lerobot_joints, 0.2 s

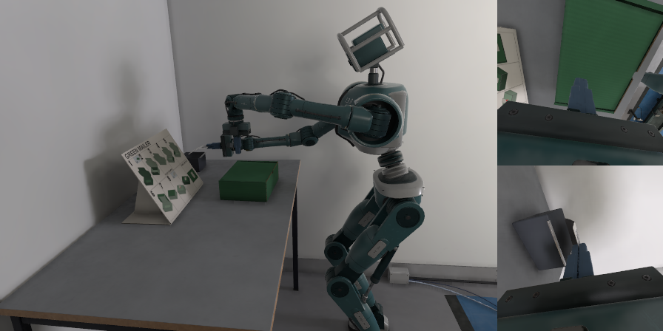R joints 49 22 -38 52 -41 -13 -7, 783 -283 120, 100 0 -5, 5 1 100, 0. L joints 102 0 -105 50 110 -87 -47, 569 4 175, -1 0 -100, -100 9 1, 0. Torso joints 359. Base. Camera 232 1535 600, 18 -94 -30, -98 -17 -5
{"right_j1.pos": 48.9, "right_j2.pos": 22.1, "right_j3.pos": -37.9, "right_j4.pos": 51.9, "right_j5.pos": -41.3, "right_j6.pos": -12.6, "right_j7.pos": -7.5, "right_grip.pos": 0, "left_j1.pos": 102.1, "left_j2.pos": 0.4, "left_j3.pos": -105.2, "left_j4.pos": 50.0, "left_j5.pos": 109.5, "left_j6.pos": -87.0, "left_j7.pos": -47.5, "left_grip.pos": 0, "t1.pos": 359.3, "forward.pos": 0.0, "left.pos": 0.0, "turn_left.pos": 0.0}

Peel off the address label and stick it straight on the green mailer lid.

{"right_j1.pos": 48.3, "right_j2.pos": 31.5, "right_j3.pos": -48.0, "right_j4.pos": 69.0, "right_j5.pos": -26.7, "right_j6.pos": -24.4, "right_j7.pos": -11.6, "right_grip.pos": 0, "left_j1.pos": 102.2, "left_j2.pos": 0.4, "left_j3.pos": -105.2, "left_j4.pos": 50.1, "left_j5.pos": 109.5, "left_j6.pos": -87.0, "left_j7.pos": -47.4, "left_grip.pos": 0, "t1.pos": 359.5, "forward.pos": -0.2, "left.pos": 0.1, "turn_left.pos": 0.0}
